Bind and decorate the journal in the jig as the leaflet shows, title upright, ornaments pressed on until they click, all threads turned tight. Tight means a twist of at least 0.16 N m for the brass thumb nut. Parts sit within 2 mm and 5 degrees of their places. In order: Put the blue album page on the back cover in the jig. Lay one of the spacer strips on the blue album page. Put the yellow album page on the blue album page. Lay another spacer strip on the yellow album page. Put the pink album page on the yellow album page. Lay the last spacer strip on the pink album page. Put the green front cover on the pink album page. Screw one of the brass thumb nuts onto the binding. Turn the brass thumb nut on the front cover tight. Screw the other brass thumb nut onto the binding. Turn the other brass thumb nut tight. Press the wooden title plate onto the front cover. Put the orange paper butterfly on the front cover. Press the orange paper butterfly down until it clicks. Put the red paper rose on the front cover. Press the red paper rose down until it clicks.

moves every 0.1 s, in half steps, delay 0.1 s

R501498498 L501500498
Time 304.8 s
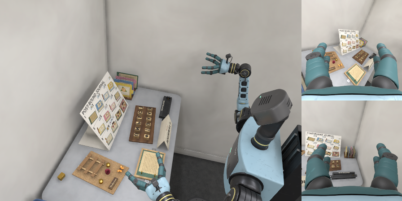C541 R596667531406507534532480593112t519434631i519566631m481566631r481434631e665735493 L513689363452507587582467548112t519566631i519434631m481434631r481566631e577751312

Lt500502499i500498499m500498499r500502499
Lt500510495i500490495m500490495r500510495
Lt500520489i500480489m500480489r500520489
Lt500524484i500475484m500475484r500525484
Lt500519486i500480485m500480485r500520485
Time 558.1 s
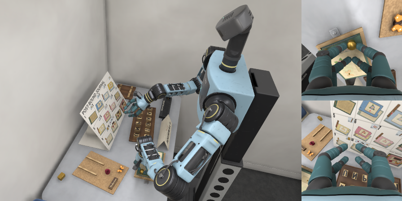C541 R487727478425565486482500598016t519484631i519516631m481516631r481484631e595701522 L515764411504600506415500553018t519517631i519483631m481492628r481508628e535677342

L499498502500486500500t500501500i500499500m500499500r500501500
L496500502500466500500t500503500i500497500m500497500r500502500
L494500503500444500500t500505500i500496500m500495501r500504500
L489500503499410502500t500504500
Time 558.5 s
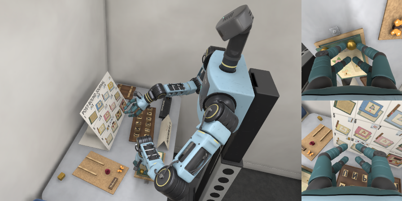C541 R487727478425565486482500598016t519484631i519516631m481516631r481484631e595701522 L515764411504600507409501542023t519519631i519480631m481491628r481510628e536678342

L485498503499382502500t500502500i500499500m500494501r500505501
L482498499500362500500m500493502r500507502
L482498495500356500500m500493502r500507502
L483500490500354500500m500494502r500506502
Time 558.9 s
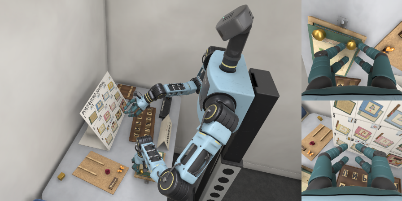C541 R487727478425565486482500598016t519484631i519516631m481516631r481484631e595701522 L511764411499600507403501474027t519522631i519478631m481484629r481516629e539681342

L485500487499354502500r500504502
L489500482499352502500m500497501r500503501
L492498482499352502500
L497498480500354500500
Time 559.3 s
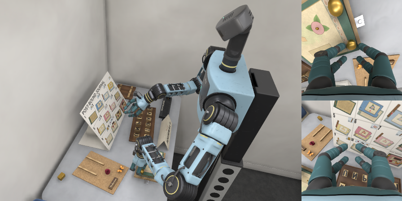C541 R487727478425565486482500598016t519484631i519516631m481516631r481484631e595701522 L509764409493600503459500409027t519522631i519478631m481480631r481520631e544685342

L501500478500354500500
L507500479500354500500
L511500481499352502500
L516498484499352502500
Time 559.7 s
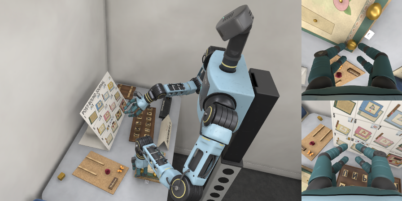C541 R487727478425565486482500598016t519484631i519516631m481516631r481484631e595701522 L509764405494600497544500410027t519522631i519478631m481479631r481521631e551689344

L520500486497354501500e541528521
L521500491500354500500
L522500494500354500500
L523498499499354502500
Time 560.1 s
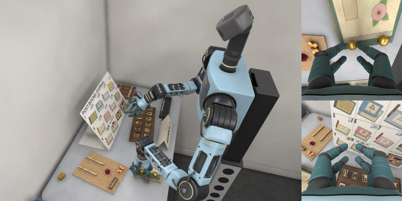C541 R487727478425565486482500598016t519484631i519516631m481516631r481484631e595701522 L512764403498600493597500477027t519522631i519478631m481479631r481521631e558694347

L523498504497354501500
L522500510497354501500
L519500511498362499500
L516504509500402500500
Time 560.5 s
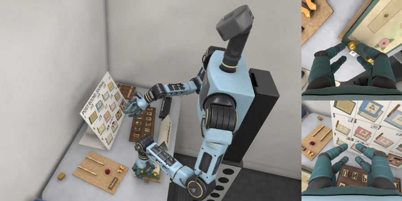C541 R487727478425565486482500598016t519484631i519516631m481516631r481484631e595701522 L515764404505600494580500560027t519522631i519478631m481479631r481521631e568700355

L509506505499448502500
L503506502
hold
hold
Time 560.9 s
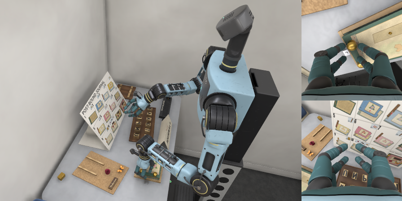C541 R487727478425565486482500598016t519484631i519516631m481516631r481484631e595701522 L517765405506600496556500583027t519522631i519478631m481479631r481521631e574702360

L500500500500502500500
L499496502
hold
hold
hold
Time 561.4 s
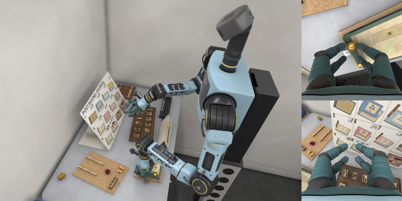C541 R487727478425565486482500598016t519484631i519516631m481516631r481484631e595701522 L516764405506600496556500583027t519522631i519478631m481479631r481521631e573702360

Lt500495500i500506500m500505500r500495500
hold
Lt500495500
Lt500499500i500501500m500505500r500495500
Lm500505500r500495500
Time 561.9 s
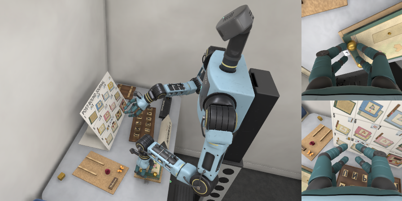C541 R487727478425565486482500598016t519484631i519516631m481516631r481484631e595701522 L516764405506600496556500583020t519518631i519482632m481483631r481517631e573702360

Lm500505500
Lm500505500r500495500
Lm500505500r500495500
Lm500505500
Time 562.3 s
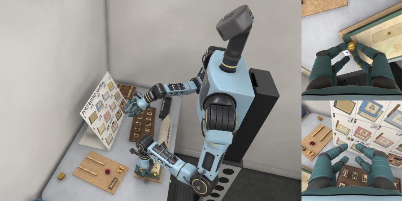C541 R487727478425565486482500598016t519484631i519516631m481516631r481484631e595701522 L516764405506600496556500583021t519518632i519481632m481488631r481512631e573702360

Lm500505500r500495500
Lm500505500r500495500
Lt500498499i500503499m500501500r500499500
Lt500486494i500522491m500518490r500483490
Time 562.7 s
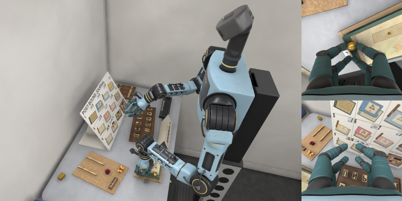C541 R487727478425565486482500598016t519484631i519516631m481516631r481484631e595701522 L516764405506600496556500583021t519518632i519481632m481493631r481507631e573702360

Lt500474487i500538478m500533475r500467476
Lt500467480i500546465m500541462r500459463
L503498499
Lt500469481m500539464r500461464
Lt500470482
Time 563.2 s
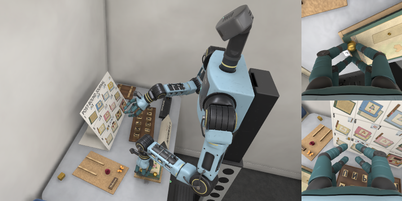C541 R487727478425565486482500598016t519484631i519516631m481516631r481484631e595701522 L516764405506600495557500583015t519515630i519484631m481496630r481505630e573703361

Lt500472485i500542470m500536469r500464469
Lt500470482i500545465m500539464r500461465
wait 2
L501498498500512500500
L500498496500528500500
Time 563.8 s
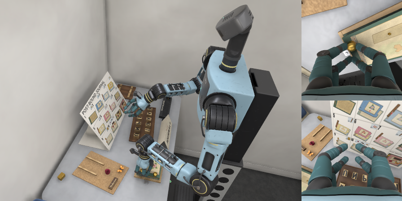C541 R487727478425565486482500598016t519484631i519516631m481516631r481484631e595701522 L516764405506600495557500582015t519515630i519484631m481496630r481505630e573702360

L495498493500558500500
L492498491500586500500t499474487i500540473m500534472r500466473e459482458
L487498490500604500500t499480491i500533481m500528480r500472481
L485500489500612500500t500478490i500535479m500530478r500471479
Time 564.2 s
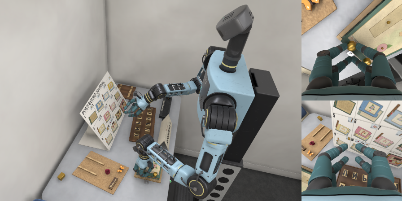C541 R487727478425565486482500598016t519484631i519516631m481516631r481484631e595701522 L515764404504600493583501556015t519515630i519484631m481496630r481505630e570701357

L483500493501614498500t500475487i500539474m500533473r500467474
L484500496501616498500t500472484i500542470m500536469r500464469
L482498499501616498500t500469482i500544466m500539464r500461465
L484498500502608501500
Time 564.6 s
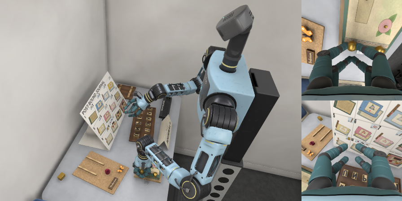C541 R487727478425565486482500598016t519484631i519516631m481516631r481484631e595701522 L513764403499600492600500492015t519516630i519484631m481496630r481505630e562697350

L488498500502576501500
L494498499500540500500i500544465
hold
hold
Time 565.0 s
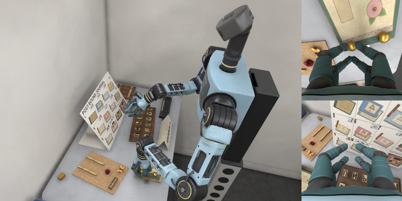C541 R487727478425565486482500598016t519484631i519516631m481516631r481484631e595701522 L511764404496600493588500452015t519515630i519484631m481496630r481505630e557694347

hold
hold
L498500499502512501500
L496500502502528501500
L493498505500558500500
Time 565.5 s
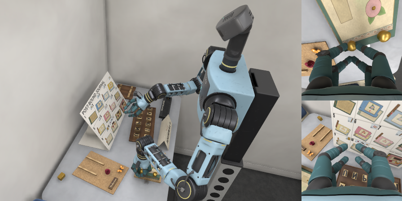C541 R487727478425565486482500598016t519484631i519516631m481516631r481484631e595701522 L511764404496600494585500448015t519515630i519484631m481496630r481505630e556694346

L491498508500586500500
L489498512500604500500
L489498515500612500500
L493498517500614500500
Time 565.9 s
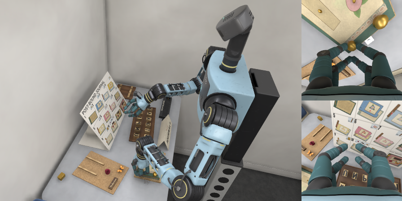C541 R487727478425565486482500598016t519484631i519516631m481516631r481484631e595701522 L509764405494600496550500414015t519516630i519485631m481496630r481505630e553691345

L495498518502616501500
L498498520502616501500
L501498519502610501500
L501498514500578500500
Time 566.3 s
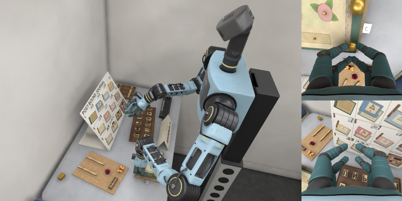C541 R487727478425565486482500598016t519484631i519516631m481516631r481484631e595701522 L509764408492600501484500401015t520516630i519485631m481496630r481505630e547687343

hold
hold
hold
Lt498470482i501544465
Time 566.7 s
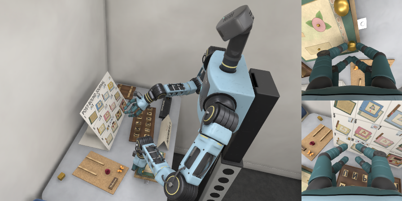C541 R487727478425565486482500598016t519484631i519516631m481516631r481484631e595701522 L509764409493600503460500408015t520516630i519485631m481496630r481505630e545685343

L500498504502508501500i501544465
L502498508502540501500i501544465
L506498513502572501500i502544466
L506498513500566500500i502544466
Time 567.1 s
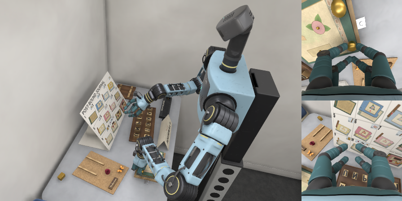C541 R487727478425565486482499598016t519484631i519516631m481516631r481484631e595701522 L509764409494600504449500414015t519516630i519485631m481496630r481505630e545685342

L504498509500540500500i502544465
Lt499470483i502544465
Li502544465
Li502544465
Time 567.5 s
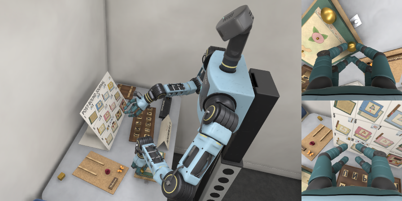C541 R487727478425565486482500598016t519484631i519516631m481516631r481484631e595701522 L510765410495600505430500428014t519515630i519484631m481496630r481505630e543684342

Li502544465
L500496504502498501500t500481491i501531482m500527481r500473481
L498496503502490501500t500497499i500506498m500505498r500495498
L498496503502484501500t500502500i500498500m500498500r500502500
L497496501500482500500t500503500i500496500m500496500r500504500
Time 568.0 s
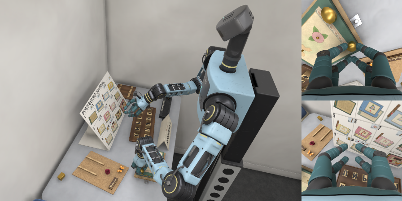C541 R487727478425565486482500598016t519484631i519516631m481516631r481484631e595701522 L510764410495600505432500426017t519516630i519483631m481495630r481506630e543684342

L499496502500484500500t500508500i500493500m500489500r500511500
Lt500511500i500490499m500483500r500516500
Lt500509501i500493500r500515501
Lt500501501i500498500
